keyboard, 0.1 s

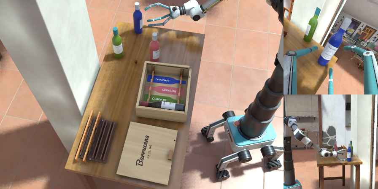R 2 1511 1498, -98 15 -15, -15 1 99, 105, tips 0 -59 200, 51 30 199, -51 29 200. Base. Camera 1611, -2 85 52, 100 3 0

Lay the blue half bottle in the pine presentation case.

-
